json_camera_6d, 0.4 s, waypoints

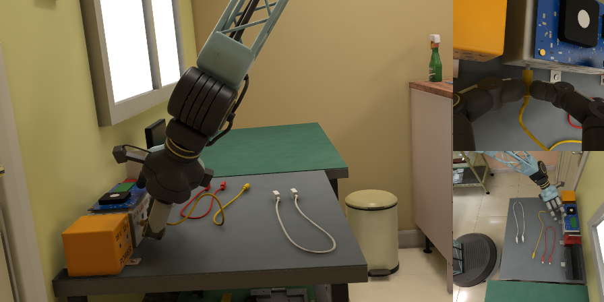R -137 126 877, -37 72 59, 1 -63 77, 4, tips 0 -16 159, 30 94 176, 0 11 161, -30 95 176. Camera 1126, -10 -98 -20
{"arm": {"position": [-0.137, 0.126, 0.877], "rotation": [-0.929, -0.291, -0.227, 0.009, -0.632, 0.775], "gripper": 0.004, "thumb": [0.000, -0.016, 0.159], "index": [0.030, 0.094, 0.176], "middle": [0.000, 0.011, 0.161], "ring": [-0.030, 0.095, 0.176]}}

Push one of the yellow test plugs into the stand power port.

{"arm": {"position": [-0.138, 0.126, 0.877], "rotation": [-0.932, -0.281, -0.230, 0.003, -0.639, 0.769], "gripper": 0.008, "thumb": [0.000, -0.018, 0.159], "index": [0.030, 0.098, 0.174], "middle": [0.000, 0.015, 0.161], "ring": [-0.030, 0.099, 0.174]}}
